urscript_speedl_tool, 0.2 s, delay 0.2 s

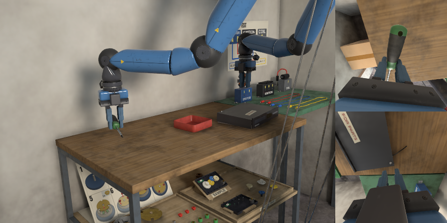R 383 281 1639, 0 100 0, -75 0 66, 22. L -194 305 1081, 0 100 0, 94 0 33, 26. Base. Camera 427, -1 24 97, 100 4 0

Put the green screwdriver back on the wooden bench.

speedl(in_tool([-0.001, 0.000, 0.113, 0.00, 0.00, 0.00]), a=5) # right
rq_move(196) # right
speedl(in_tool([-0.001, 0.000, 0.110, 0.00, 0.00, 0.00]), a=5) # left
rq_move(254) # left
set_base([0.000, 0.000, 0.00])
